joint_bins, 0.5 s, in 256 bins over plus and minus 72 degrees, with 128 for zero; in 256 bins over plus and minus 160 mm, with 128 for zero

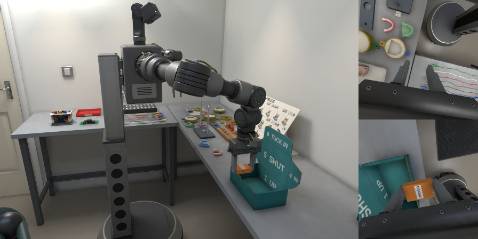R joints 112 83 -130 100 -72 -1 15, 361 -602 147, 0 0 -100, -100 -1 0, 64. L joints 105 73 -110 135 -74 4 62, 349 380 212, 0 -17 -99, -100 0 0, 40. Torso joints 811. Base. Camera -87 -1350 624, 24 92 -32, 97 -25 0

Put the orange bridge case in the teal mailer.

99 102 142 123 144 127 149 140 127 128 129 128 128 127 128 93 129 128 128 128
